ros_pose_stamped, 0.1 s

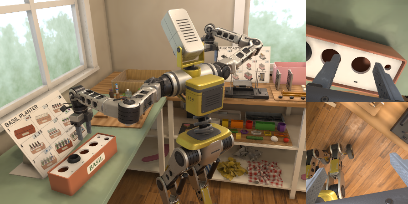R 281 -350 1117, 0 0 -100, 0 -100 0, 110. L 124 573 961, -1 0 -100, 58 -82 -1, 58. Base. Camera -1021 865 1583, 79 -47 -39, -53 -85 -6
right_pose: {position: {x: 0.2810, y: -0.3497, z: 1.1167}, orientation: {x: -1.000, y: 0.000, z: 0.000, w: 0.001}}
right_gripper: {position: 0.1100}
left_pose: {position: {x: 0.1244, y: 0.5728, z: 0.9606}, orientation: {x: -0.953, y: -0.302, z: 0.003, w: 0.002}}
left_gripper: {position: 0.0581}
base: {forward: 0.0000, left: 0.0000, turn_left: 0.000}

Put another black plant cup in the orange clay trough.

right_pose: {position: {x: 0.2810, y: -0.3495, z: 1.1165}, orientation: {x: -1.000, y: 0.000, z: 0.000, w: 0.001}}
left_pose: {position: {x: 0.1623, y: 0.5362, z: 0.9596}, orientation: {x: -0.951, y: -0.310, z: -0.001, w: -0.001}}
